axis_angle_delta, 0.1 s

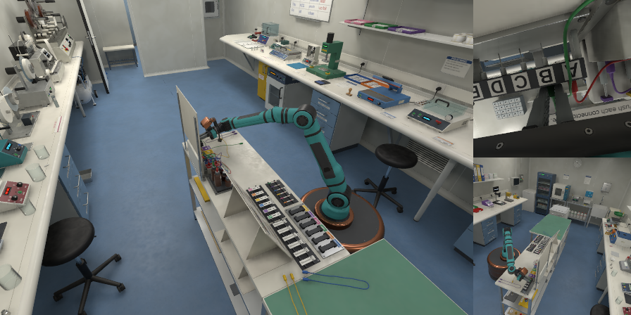R 849 -586 81, 96 7 -26, -7 100 0, 10. Camera 1104 881 981, -28 -76 -59, -94 35 -1

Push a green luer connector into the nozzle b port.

position: 0.0 0.0 0.0; rotation: -0.03 1.00 -0.03 0.5; gripper: 0.0
